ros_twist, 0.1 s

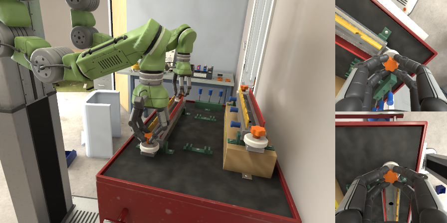R 486 -282 1035, -1 -1 -100, -99 12 0, 8, tips 19 -12 146, 18 12 145, -18 10 144, -18 -11 145. L 546 144 1036, 0 -1 -100, -45 90 0, 9, tips 19 13 146, 18 -13 145, -18 -10 145, -18 11 145. Base. Camera 583 -791 1315, -9 92 -37, 99 12 5

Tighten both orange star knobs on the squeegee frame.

right_twist: {linear: {x: 0.000, y: 0.000, z: 0.000}, angular: {x: -0.06, y: 0.01, z: -1.97}}
right_gripper: {position: 0.000}
right_thumb: {thumb_x: -0.007, thumb_y: 0.012, thumb_z: -0.001}
right_index: {index_x: 0.000, index_y: 0.000, index_z: 0.000}
right_middle: {middle_x: 0.000, middle_y: 0.000, middle_z: 0.000}
right_ring: {ring_x: 0.000, ring_y: 0.000, ring_z: 0.000}
left_twist: {linear: {x: -0.001, y: 0.003, z: 0.008}, angular: {x: 0.02, y: 0.01, z: -2.04}}
left_gripper: {position: 0.000}
left_thumb: {thumb_x: 0.000, thumb_y: 0.000, thumb_z: 0.000}
left_index: {index_x: 0.000, index_y: 0.000, index_z: 0.000}
left_middle: {middle_x: 0.000, middle_y: 0.000, middle_z: 0.000}
left_ring: {ring_x: 0.000, ring_y: 0.000, ring_z: 0.000}
cmd_vel: {linear: {x: 0.000, y: 0.000}, angular: {z: 0.00}}
